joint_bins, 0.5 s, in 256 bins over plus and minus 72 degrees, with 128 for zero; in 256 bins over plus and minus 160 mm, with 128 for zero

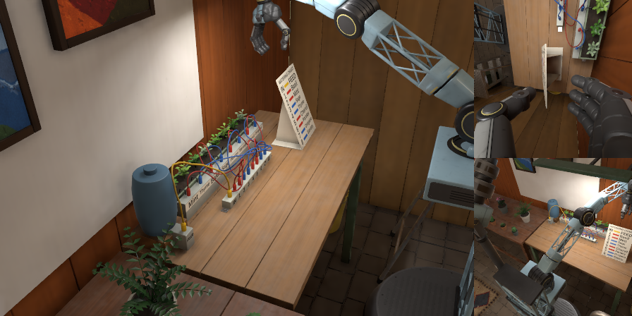R joints 10 56 -27 31 16 107 -25, 850 -267 1207, -21 -1 -98, 98 1 -21, 64, tips 0 -45 176, 30 42 178, 0 42 178, -30 42 178. Torso joints 508. Base. Camera 168 1403 1750, 40 -76 -51, -90 -44 -3

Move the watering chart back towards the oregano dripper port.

done
